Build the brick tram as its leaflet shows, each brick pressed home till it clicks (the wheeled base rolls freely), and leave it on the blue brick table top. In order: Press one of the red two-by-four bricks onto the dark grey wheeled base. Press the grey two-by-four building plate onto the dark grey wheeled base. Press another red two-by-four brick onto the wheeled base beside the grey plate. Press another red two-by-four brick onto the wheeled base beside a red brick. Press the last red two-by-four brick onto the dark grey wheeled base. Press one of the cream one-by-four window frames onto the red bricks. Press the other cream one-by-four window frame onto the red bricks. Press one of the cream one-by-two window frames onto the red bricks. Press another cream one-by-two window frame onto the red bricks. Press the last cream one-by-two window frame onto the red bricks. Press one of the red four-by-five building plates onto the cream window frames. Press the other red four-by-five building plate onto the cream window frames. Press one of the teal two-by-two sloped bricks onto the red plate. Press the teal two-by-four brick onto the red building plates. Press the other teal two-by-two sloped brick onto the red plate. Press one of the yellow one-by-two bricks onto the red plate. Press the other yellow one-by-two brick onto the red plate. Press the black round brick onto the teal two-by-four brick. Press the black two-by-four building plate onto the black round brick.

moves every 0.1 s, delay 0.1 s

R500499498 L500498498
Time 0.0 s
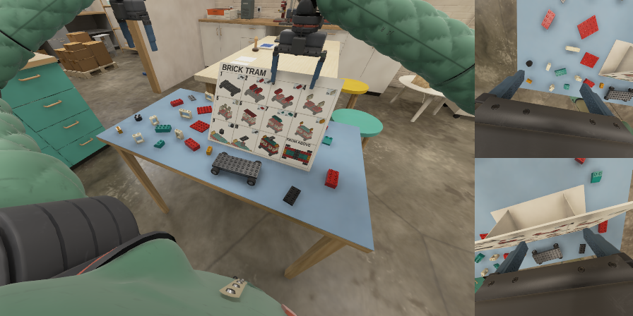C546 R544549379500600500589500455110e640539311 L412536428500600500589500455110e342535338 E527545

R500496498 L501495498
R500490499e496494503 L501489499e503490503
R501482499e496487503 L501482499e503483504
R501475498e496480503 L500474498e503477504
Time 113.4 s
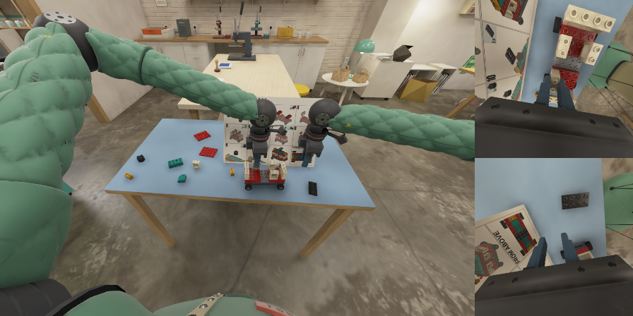C544 R569616364500600500482500402029e676557298 L520615362500600500501500400014e402515362 E506543

L499502499
hold
hold
L499504499
L499506499
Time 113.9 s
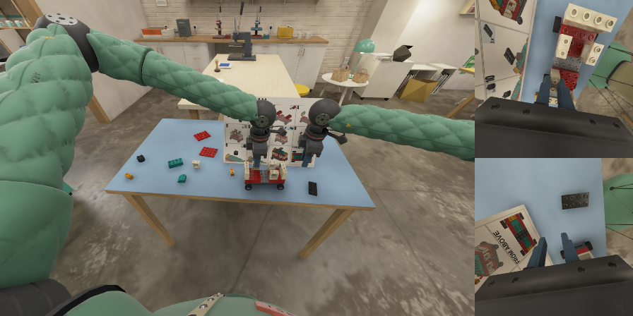C544 R569616364500600500482500402029e676557298 L520616362500600500501500400014e402516362 E506543

L499505499
L499504499
hold
hold
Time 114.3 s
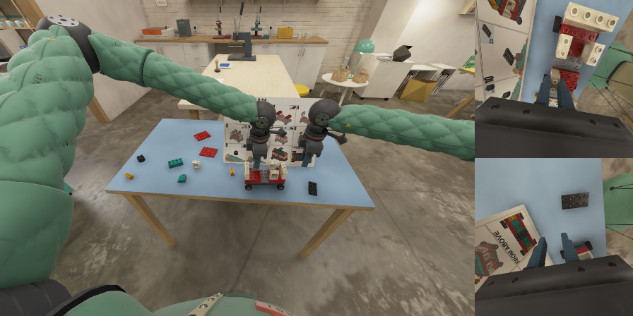C544 R569616364500600500482500402029e676557298 L520617362500600500501500400014e402516362 E506543

hold
hold
L498502499
L498500499500500500510
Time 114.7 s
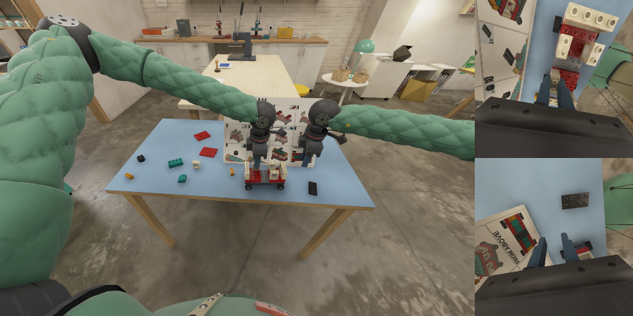C544 R569616364500600500482500402029e676557298 L520616362500600500501500400014e402516362 E506543

L499499499
hold
hold
L499497499
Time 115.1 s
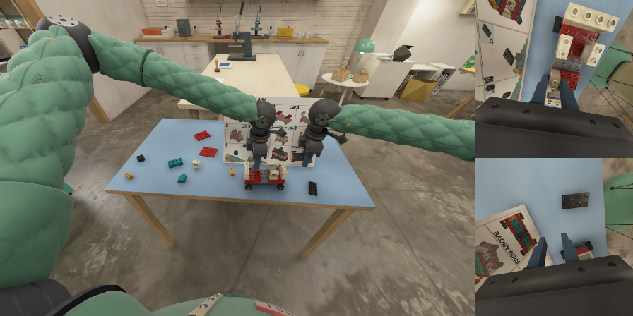C544 R569616364500600500482500402029e676557298 L520617362500600500501500400024e402516362 E506543

L499490499
L499483499
L499477499e499491497
L497475500500500500540e497490496
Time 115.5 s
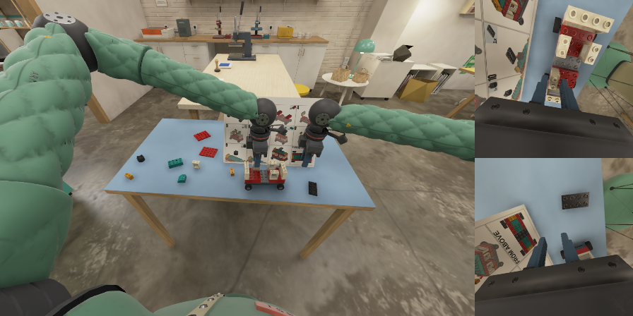C544 R569616364500600500482500402029e676557298 L520613362500600500501500400024e401515361 E506543

L487480501500499500540e487494494
L474488504500498500540e475499491
L457494507500496500540e461504486
R498497499 L446496509500494500523e451507481
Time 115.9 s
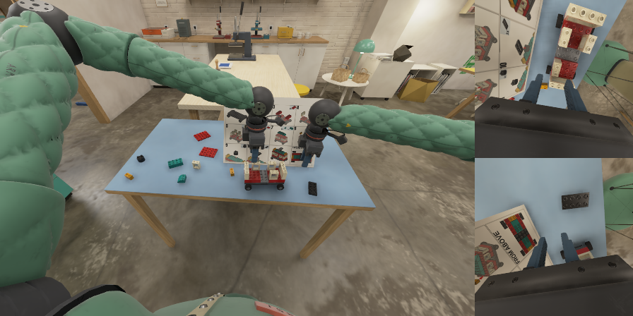C544 R568616364500600500482500402029e675557298 L515606363500600500502500400054e395510358 E506543

R497491499 L443496510500492500500e449508478
R494484500 L448497510500492500500e455508478
R485479501 L453499512500493500500e462510480
R475478502 L459500514500493500500e468509482
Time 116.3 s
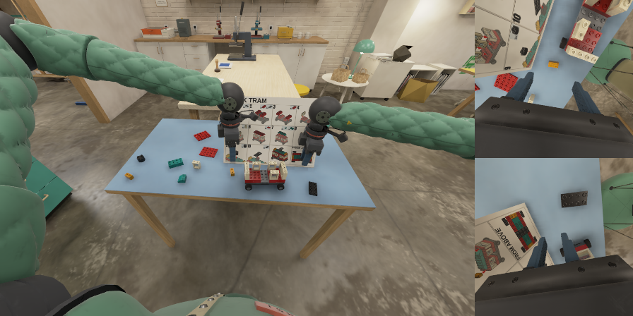C544 R568613364500600500482500402029e676556299 L493604367500600500513500401077e374512348 E506543

R463481504 L461499519500492500500
R454487504 L464499523500492501500
R444492504e460496547 L467499528500492501500
R439495505e455498549 L472499531500492500500
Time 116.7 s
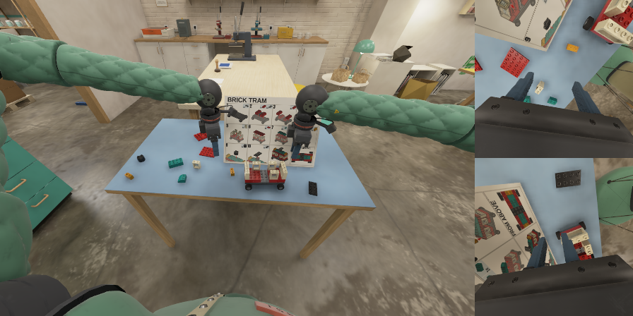C544 R554605366500600500482500402029e667553311 L477605375500600500524500403077e360515339 E506543

R437497506e451499548 L476498533501492500500
R437499505e447501546 L479499536501492500500
R437498505 L482498543500491500500e506506506
R437497505 L485497550500491501500e512503512
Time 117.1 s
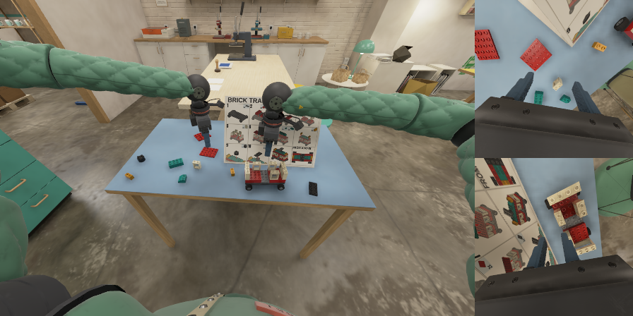C544 R528604368501600500482500402029e647551330 L466604389500600500535500406077e356518336 E506543

R438498506 L487498554501490501500e516504516
R437501505 L487501557501490500500e518508517
R438499505 L488501554501491500500e520508518
R439499505 L489503548501492500500e520510518
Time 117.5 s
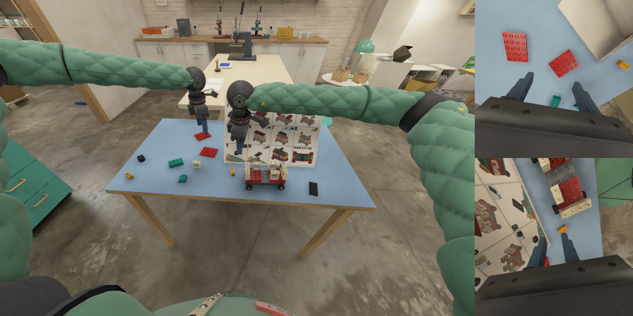C544 R501605371501600500482500402029e624550346 L460605412500600499548499412077e360519339 E506543

R440499505 L491506542501494500500e520511518
R443500504 L493511535501495500500
R450504504 L494516528501496501500
R458509504 L496520522501497501500
